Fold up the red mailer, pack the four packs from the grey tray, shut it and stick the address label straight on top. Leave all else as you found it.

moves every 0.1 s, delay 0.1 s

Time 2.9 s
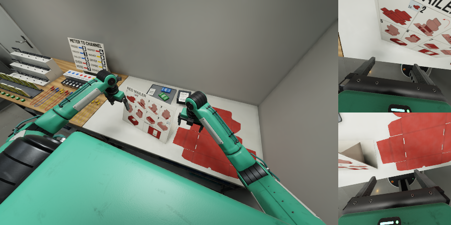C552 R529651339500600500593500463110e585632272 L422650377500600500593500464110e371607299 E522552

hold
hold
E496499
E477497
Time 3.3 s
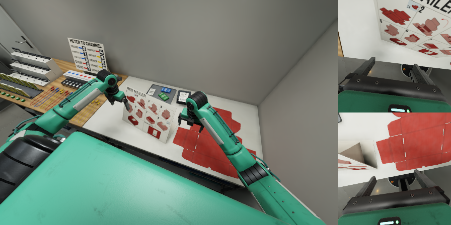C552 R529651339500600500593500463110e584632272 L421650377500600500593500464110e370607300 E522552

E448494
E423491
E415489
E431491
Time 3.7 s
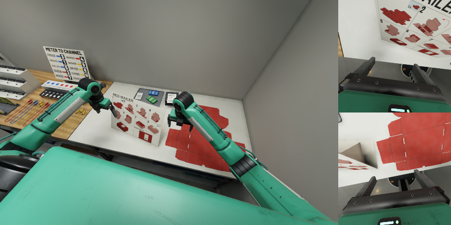C551 R510652342500600500598500480110e576633286 L398651361500600500598500480110e361608276 E512551

hold
hold
hold
hold
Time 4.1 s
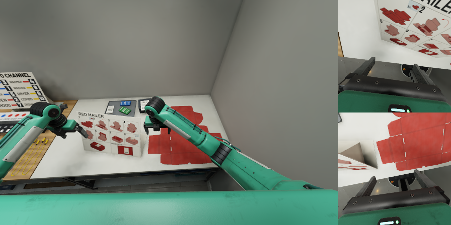C549 R484652341500600500600500503110e561633301 L370651332500600500600500504110e354608241 E499549

hold
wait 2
R502499500
R503500503500500501500
R507501510501500503500e502504496
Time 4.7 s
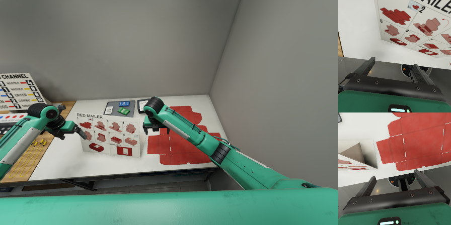C549 R484652341499600500600501504110e561633302 L370651332500600500600500504110e354608240 E498549

R514503519502500506500e504508491
R522506528502499507500e507510488
R531509535504499507500e509511485
R542514539505500507500e511513481
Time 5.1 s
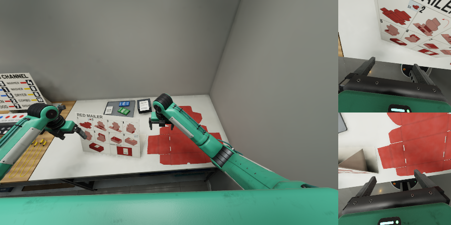C549 R492655353490599503599510505110e564637297 L370651332500600500600500504110e354608240 E498549

R555518541507500506500e513515478
R568523540508500504500e514515476
R579527536509501501500e515515475
R587530529509501498500e515514474
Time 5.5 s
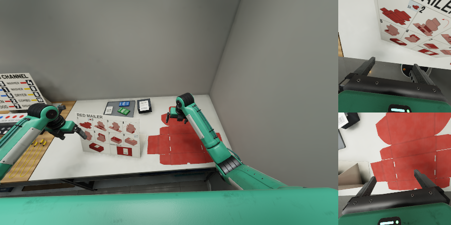C549 R520665371483598513598516506110e571644286 L370651332500600500600500504110e354608240 E498549

R591531520508501496500e514512474
R591530511507501494500e514510476
R586528503506500492500e512509478
R576525497504500492500e510507481
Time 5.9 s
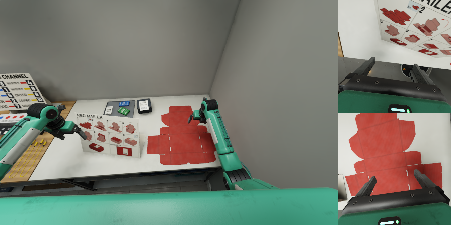C549 R557678377490597523599509507110e577649276 L369651332500600500600500504110e353608240 E498549

R562519494503500493500e508505485
R544512494502500494500e505503490
R524507495e503501495
R509502498
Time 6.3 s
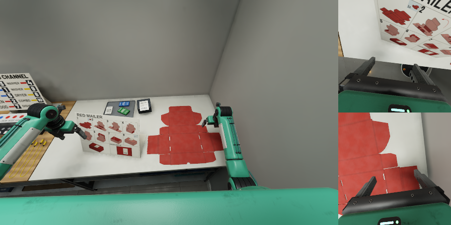C549 R577685376497597526600501507110e579650270 L369651332500600500600500504110e353608241 E498549

hold
R501499499
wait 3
R501499498
hold
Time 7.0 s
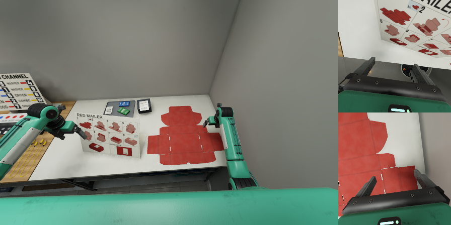C549 R578685376498597526600500507110e580650270 L369651332500600500600500504110e353608240 E498549

hold
L505499499500500500490
L524501498502500500500
L544504498504500500482
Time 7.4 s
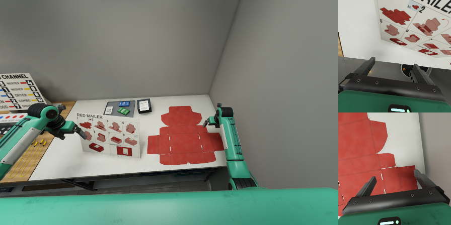C549 R578685375498597526600500507110e580650270 L371651332500600501600500504100e355610241 E498549

L554505498504500500500
L555505499504500500490
L554505499504500500500
L554505498504499500490
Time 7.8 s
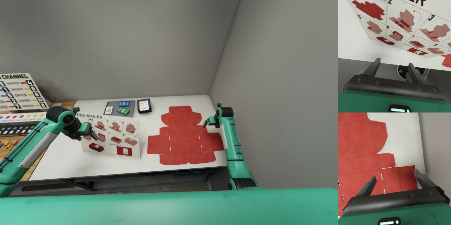C549 R578685376498597526600500507110e579650270 L393654332500600507600500504079e361619244 E498549

L555505498505500500500
L555505499505500500490
L554505499504500500500
L554505498504500500490
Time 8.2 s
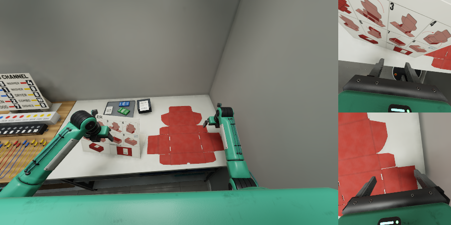C549 R577685376498597526600500507110e580650270 L417657332499599513600501505059e371629250 E498549

L554505498504500500500
L554505498504500499489
L553505498504500500500
L554505499504500500490
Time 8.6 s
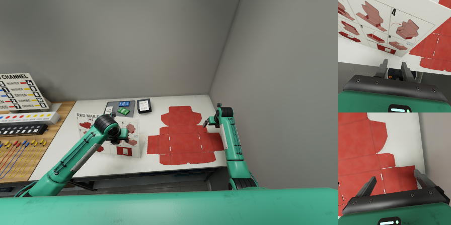C549 R577685375498597526600500507110e579650270 L440660332499598519600500505038e385638256 E498549

L554507502505500500500
L552509506505499500490
L548513513504500499500
L543517522504500499493
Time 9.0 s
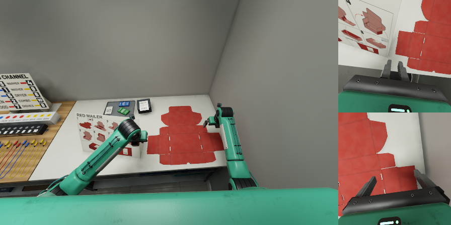C549 R577685375498597526600500507110e579650270 L461663334498597525600501506018e398644262 E498549

L533520532504500500500
L524523538504500500496
L517525542
L513525544503500499495
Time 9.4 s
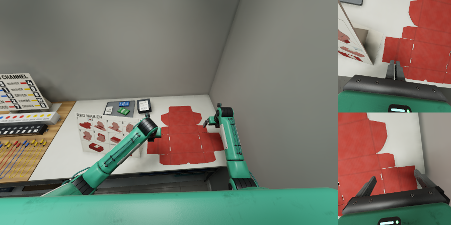C549 R577685375498597526600501507110e579650270 L477674349498595530600501506005e414646272 E498549

L511525544503500499500
L509522540503500500500
L505513526
L501505510
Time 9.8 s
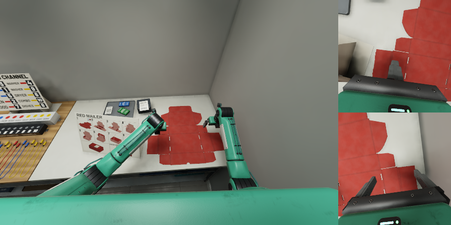C549 R577685375498597526600501507110e579650270 L482684367497594533600501506000e422643280 E498549

L499501501
L498500499
hold
hold
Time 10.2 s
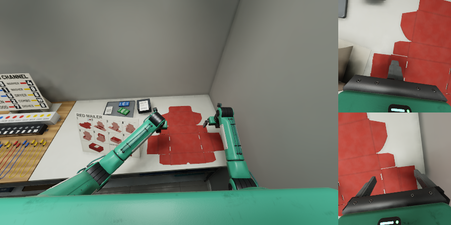C549 R577685375498597526600501507110e579650270 L482685369498594534600500506000e422643280 E498549

hold
hold
L498498498
hold
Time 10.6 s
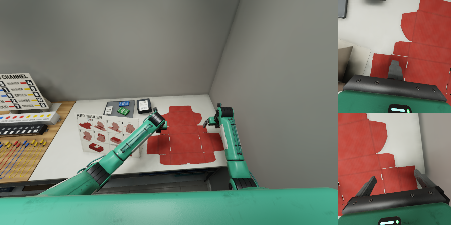C549 R577685375498597526600501507110e579650270 L482685369498594534600500506000e422643280 E498549

hold
L499499499
hold
hold
L500499499e493495507
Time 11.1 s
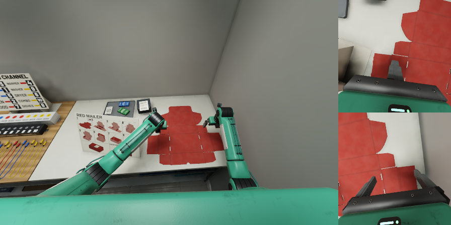C549 R577685375498597526600501507110e579650270 L481684368498594534600500506000e422643280 E498549

Le483487516
L500499499e478481522
Le478478523
Le480476523
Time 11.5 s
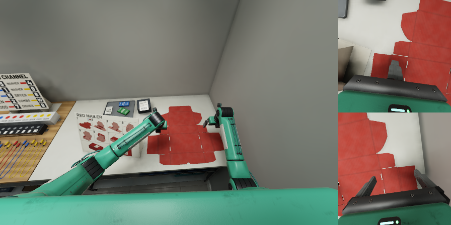C549 R577685375498597526600501507110e579650270 L482684368498594534600500506000e413636288 E498549

Le482475523
Le485476522
L499499498
hold
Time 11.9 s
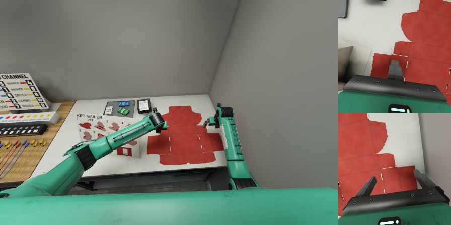C549 R577685375498597526600501507110e579650270 L481684369497594534600500506000e408629295 E498549

hold
hold
R500500499500500499477 L500502500
R502508502 L496518507e503500501
R504517505500501500460 L491535513
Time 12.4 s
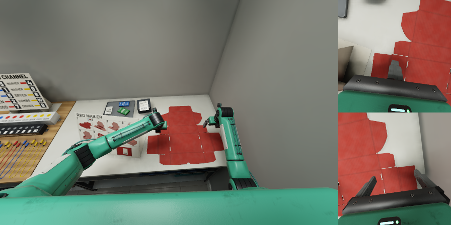C549 R577685375498597526600500507100e579650270 L481686369498594534600500506000e408628296 E498549

R504521507500501500474 L489543516
R504520507501500500470 L490542515
R504519506 L492536511
R505520506500500500474 L494530506
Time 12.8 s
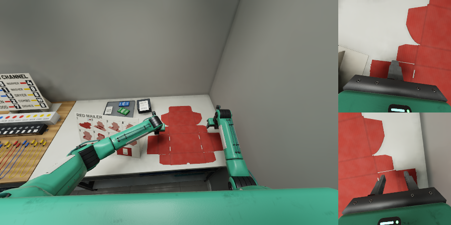C549 R579695378498597526600500506040e579650271 L477704376498594533600500506000e413631295 E498549

R505520506 L497523502
R504520506500500500481 L499516500
R503523505 L499508499
R503524504
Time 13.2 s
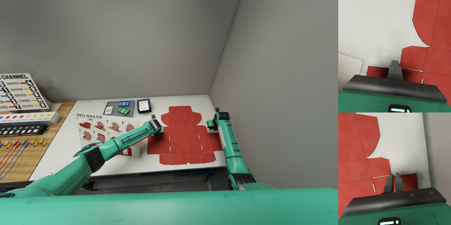C549 R581704382498597525600500506000e579648275 L475712377498594534600500506000e416632295 E498549

R502521503
R500516501 L500505499
R499508500
hold
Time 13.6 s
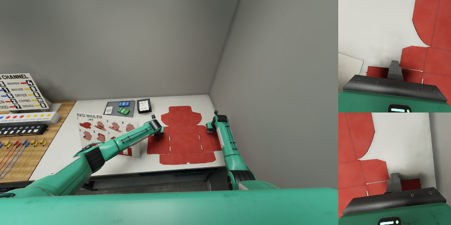C549 R582713383498597525600500506000e579648277 L475712378498594534600500506000e416632295 E498549

R500501500
hold
R500501499 L500504498
R498501496 L502502495e500499501
R497501492 L504500491500499500500
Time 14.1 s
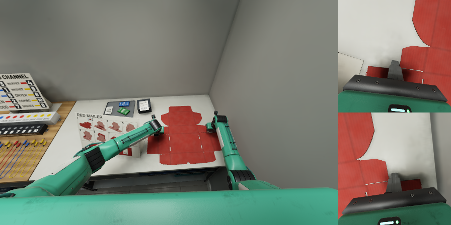C549 R582713383499597526600500506000e579648276 L475712377497594534600500506000e415632295 E498549

R497500490501499500500 L505499485500498499500
R499500489501497500500 L506499478500497499500
R501500488501495501500 L504499472500495500500
R502500489501494501500 L504500468500494500500
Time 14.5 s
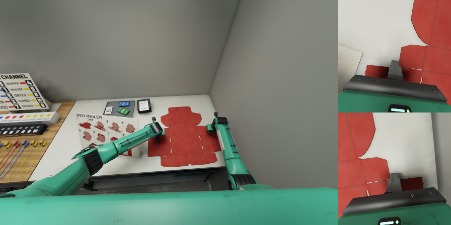C549 R582713380497596528599500510000e580650271 L478712369496594534599500511000e413635290 E498549

R503500489502494500500 L505499467500494500500
R503500490502493500500 L506499466499493500500e496508487
R502500489502493500500 L506500466499493500500e498508488
R502500489502493500500 L506500466500493500500e499509486
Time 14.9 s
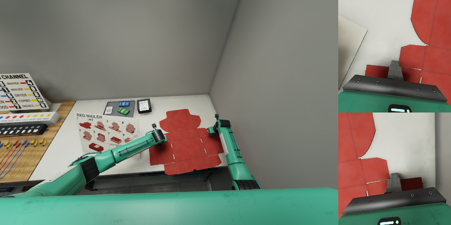C549 R583712376494595530598500520000e583651266 L480712355493594533598500521000e411638284 E498549

R502500488502493501500 L507500465500493500500e500509484
R502500489502494501500 L507500466500494500500e502509485
R501500491501495500500 L506499473500495500500e502507488
R501500493501496500500 L504500481499496500500
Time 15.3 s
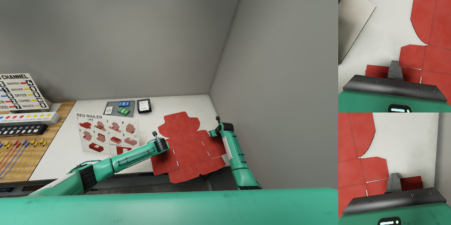C549 R583712372490594533596500529000e586652261 L483712342490594533595500530000e410642277 E498549

L502501490
hold
hold
L500500499500500500500
hold
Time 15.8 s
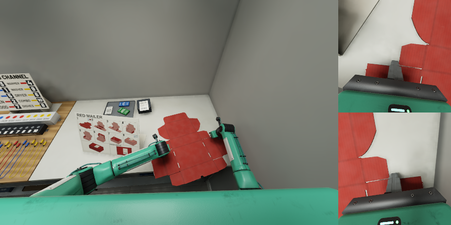C549 R584713371489594533595500531000e587652260 L484712339489594532595500532000e411643276 E498549

R499497499 L500497499
R499481502 L499481502
R499463502 L501465505499500500521
R497460487 L515467501496500499500e509495514
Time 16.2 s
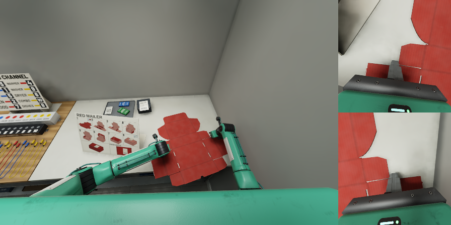C549 R583707372490594533595500531000e588651260 L484707340489594532595500532000e409642277 E498549

R495470468 L533480494493500498540e525499515
R496481457e501507462 L544493490491500497526e537503513
R497488452501499501500e500506456 L547502490490500497529
R496492450 L547506490490500497500
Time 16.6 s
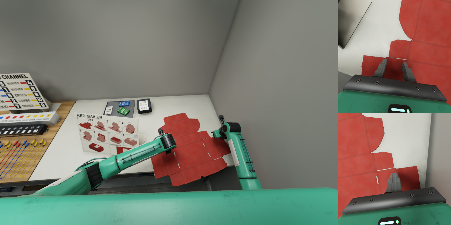C549 R582696358489594533595500531000e589654244 L499700338493597521595500532054e423643283 E498549

R496493451 L546506490490500497526
R495493450501500500500 L546506490490500496500
R495492450 L544507491490500496511
R495491450 L533512493493500497500
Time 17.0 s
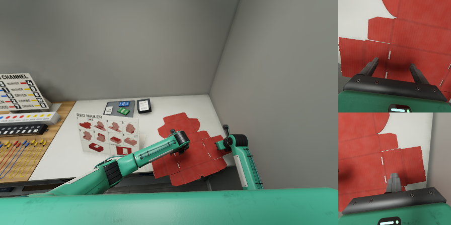C549 R581692337489593535595500531000e590653222 L519704334498600506595500532099e443643284 E498549

R495492451 L520517495496500498500
R495492452501500501500e495488453 L509519497e512498501
R495493457 L502516498
R496496471 L498510499
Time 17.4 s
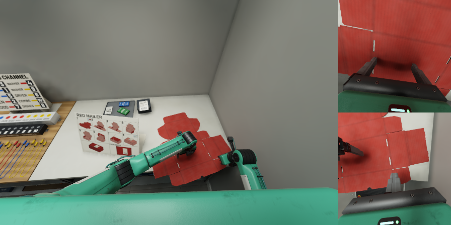C549 R579689316488593536595500531000e588647202 L527711333499600500595500532100e449642285 E498549

R498498488 L499503499
R499499497
hold
hold
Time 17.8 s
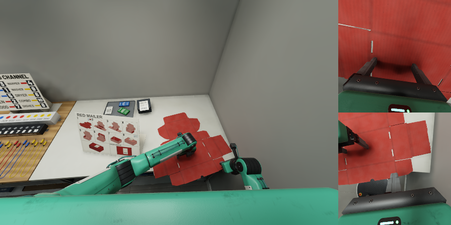C549 R579688311488593536595500531000e589646199 L527713333500600500595500532100e450642285 E498549

hold
hold
hold
hold
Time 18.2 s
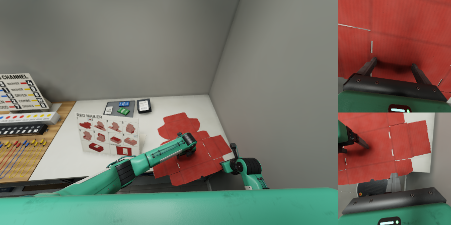C549 R579688311488593536595500531000e589646199 L527713333500600500595500532100e449642285 E498549

R498499500
hold
R498499499
hold
